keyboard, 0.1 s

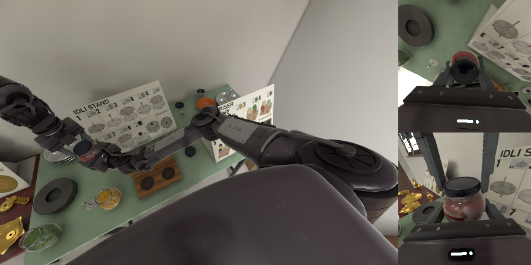R -469 530 248, -93 21 30, 30 0 95, 87. L -464 473 246, 0 100 1, 52 -1 85, 65. Base. Head -27 56. Camera 1477, 0 83 56, 100 0 0

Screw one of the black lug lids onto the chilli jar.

R> x10 L> e2 x10
